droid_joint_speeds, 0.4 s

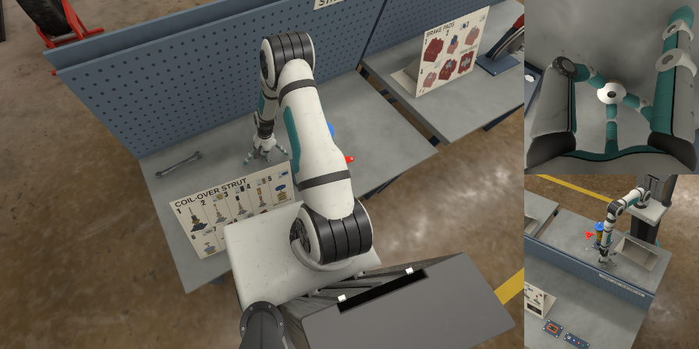R joints 4 64 98 0 18 -1, 557 -35 17, 0 0 -100, 100 -7 0, 36, tips 0 -26 132, 101 -33 139, 15 21 132, -15 21 133, -100 -32 140. Torso joints 757. Base. Head -19 64. Camera 3 166 982, 42 -14 -90, -32 -95 0

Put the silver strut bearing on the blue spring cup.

[0.06, -0.48, 0.23, -0.01, 0.25, 0.01, 0.86, 0.000, 0.000, 0.000, 0.000, 0.000, 0.000, 0.000, 0.000, 0.000, 0.000, 0.000, 0.000, 0.000, 0.000, 0.000, 0.000, 0.000, 0.000, 0.000, 0.00, 0.00]
